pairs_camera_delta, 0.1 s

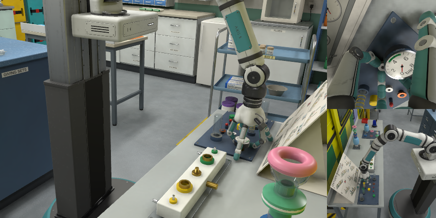R 284 125 1098, -4 93 37, -68 -30 67, 15, tips 0 -16 132, 103 -33 138, 10 14 132, -8 12 132, -103 -33 138. Base. Camera 515, 4 -93 -38

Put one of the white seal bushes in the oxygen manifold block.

position x=+0 y=+1 z=+0 grip=-15 thumb thumb_x=+0 thumb_y=+3 thumb_z=-2 index index_x=-2 index_y=+1 index_z=+2 middle middle_x=-1 middle_y=-3 middle_z=-1 ring ring_x=+0 ring_y=+0 ring_z=+0 little little_x=+1 little_y=+0 little_z=+1
